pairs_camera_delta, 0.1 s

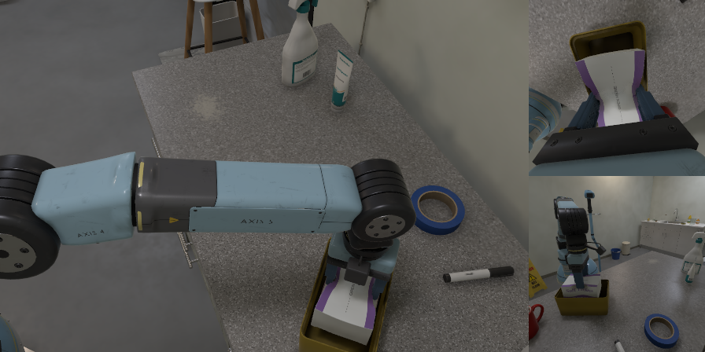R 146 173 801, 0 64 77, 94 26 -22, 64. Camera 868, -1 -63 -77

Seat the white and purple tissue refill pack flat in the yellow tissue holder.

position x=+0 y=+23 z=+28 rotation rx=+0.0 ry=+0.1 rz=+0.0 grip=-2
